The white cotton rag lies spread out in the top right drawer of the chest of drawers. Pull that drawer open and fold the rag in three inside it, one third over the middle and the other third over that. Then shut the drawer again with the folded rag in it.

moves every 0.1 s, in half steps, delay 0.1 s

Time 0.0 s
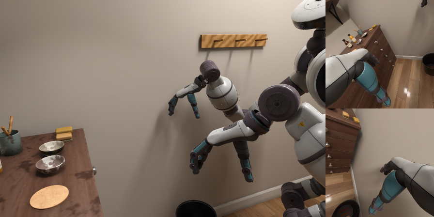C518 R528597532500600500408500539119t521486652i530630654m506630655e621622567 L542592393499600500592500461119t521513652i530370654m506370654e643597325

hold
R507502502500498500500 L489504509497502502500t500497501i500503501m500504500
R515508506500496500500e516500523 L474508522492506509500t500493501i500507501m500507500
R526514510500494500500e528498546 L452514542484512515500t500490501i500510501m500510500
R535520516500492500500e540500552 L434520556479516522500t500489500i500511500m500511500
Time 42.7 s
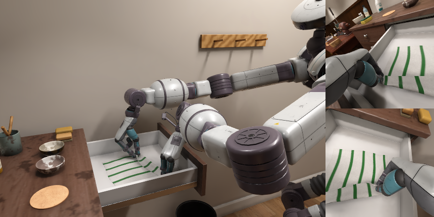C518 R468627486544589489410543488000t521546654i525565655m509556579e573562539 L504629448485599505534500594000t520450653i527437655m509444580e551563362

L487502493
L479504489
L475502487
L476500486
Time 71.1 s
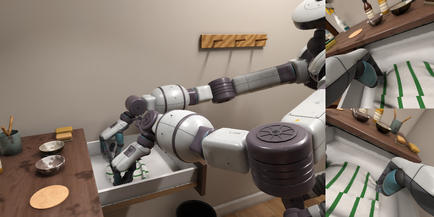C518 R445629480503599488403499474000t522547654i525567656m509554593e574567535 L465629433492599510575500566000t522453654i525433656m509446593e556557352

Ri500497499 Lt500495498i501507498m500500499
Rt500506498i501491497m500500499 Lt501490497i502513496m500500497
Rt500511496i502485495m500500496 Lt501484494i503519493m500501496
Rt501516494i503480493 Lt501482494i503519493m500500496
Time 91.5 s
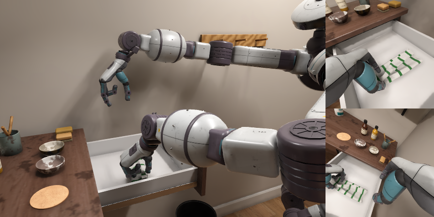C518 R452565490522598499408520468038t521518653i521598655m509554593e570522538 L481626449521589540596473509020t521470653i522414655m509445593e567550339

L498502547517502502500e489504511
L482502549517502502500
L478504547514500502500
L477502548512500503500
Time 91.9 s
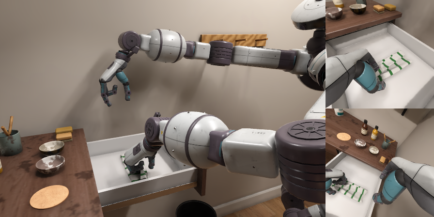C518 R452565490522598499408520468038t521518653i521598655m509554593e570522538 L481627459521585549596473505020t521470653i522414655m509445593e564552342

L476502547510502503500
L479502542510502503500
L481502535507500502500
L490502520504500502500
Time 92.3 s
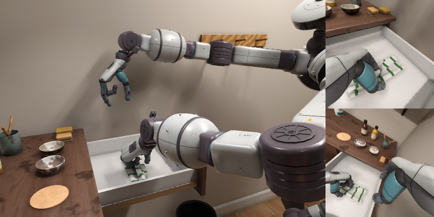C518 R452565490522598499408520468038t521518653i521598655m509554593e570522538 L477627468521581554596474503020t521470653i522414655m509445593e560556347

hold
hold
hold
hold
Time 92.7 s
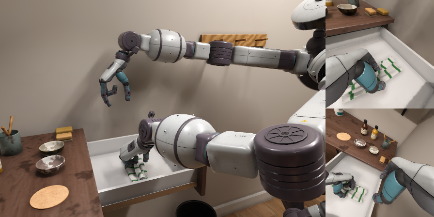C518 R452565490522598499408520468038t521518653i521598655m509554593e570522538 L476627470520581555597474502020t521470653i522414655m509445593e560556348

L490500513
L481500525502500499500
L475500537
L475500540
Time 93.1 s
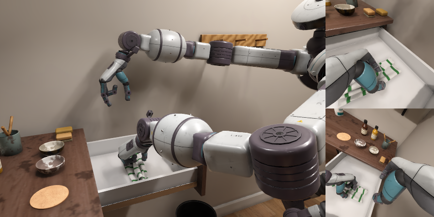C518 R452565490522598499408520468038t521518653i521598655m509554593e570522538 L473627474521580556596474502020t521470653i522414655m509445593e557558351

L477498546502500499500
L480498546e474506538
L484500545502500499500e474504538
L491498547500500497500
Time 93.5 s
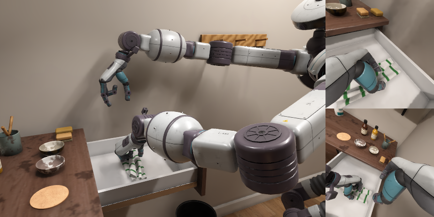C518 R452565490522598499408520468038t521518653i521598655m509554593e570522538 L469626483522580556596473501020t521470653i522414655m509445593e551559359

L506498544501500494500
L519496541499500493500
L528496529498500491500
L528494524499502493500
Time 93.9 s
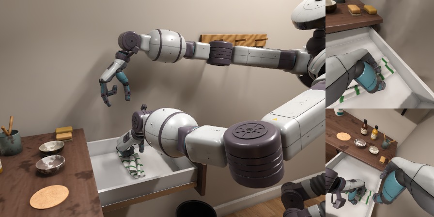C518 R452565490522598499408520468038t521518653i521598655m509554593e570522538 L472626491526579556595468502020t521470653i522414655m509445593e548561364

L517496512
hold
L500500500
hold
hold
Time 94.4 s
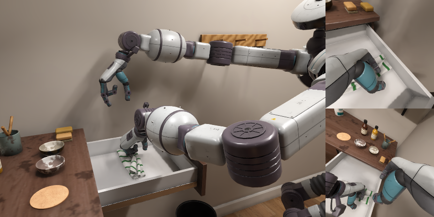C518 R452565490522598499408520468038t521518653i521598655m509554593e570522538 L474625492527578556594467501020t521470653i522414655m509445593e548561365

R507478499 L502498499497508500500t500503500i500498500
R514450499 L503496498497518500500t500506500i499494500
R524416499 L504496495494530499500t500509500i499491500
R532398496e514432522 L502496493493536501500t500511500i499489500e490488513
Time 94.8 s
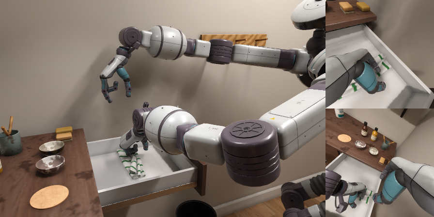C518 R455557490522598499407520468038t521518653i521598655m509554593e571518541 L475625491533579551594466491028t521475653i522409655m509445593e548560365

R535390496502500499500e519422518 L499494493493540501500t500512500i499489500
R500498503500500500500 L501498504503492500500t500512500i500489500
L503502508504476499500t500512500i500489500
R503500500 Lt500511500i500489500
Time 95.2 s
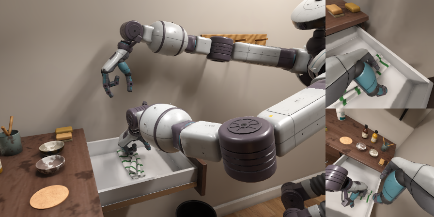C518 R455555490522598499408520468038t521518653i521598655m509554592e571517541 L475625491535580549593466488049t521489653i521395655m509445593e547559366

L500498500500498500500t500511500i500487499
R500500503 L500502500t500509500i500490499
Li500492499
R500500503 Li500494500
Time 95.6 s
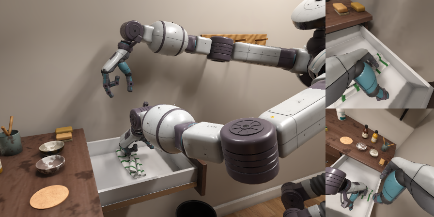C518 R455555490522598499408520468038t521518653i521598655m509554592e571517541 L475625491534580550594467489066t521501653i522384655m509445593e547559366

Li500494500
hold
Li499497499
hold
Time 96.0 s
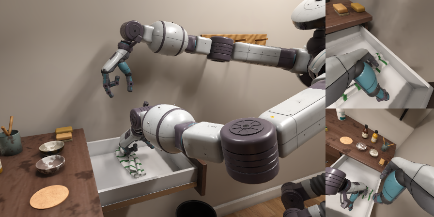C518 R456555490522598499408520468038t521518653i521598655m509554592e571517541 L475625491534580550594467489069t521502653i522381655m509445593e547559366

hold
Re499512498
Re495526494
Re495538491 Li498499499
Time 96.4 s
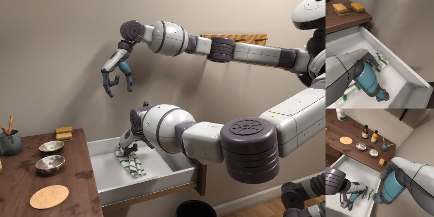C518 R456555490522598499408520468038t521518653i521598655m509554592e571519541 L475625491534580550594467489069t521502653i522380655m509445593e547559366

Re496540488
R499500498e496532485 Li499500499
R500500500500500500500e495534484 Li499500500
Re495534481 L502504499i499500500
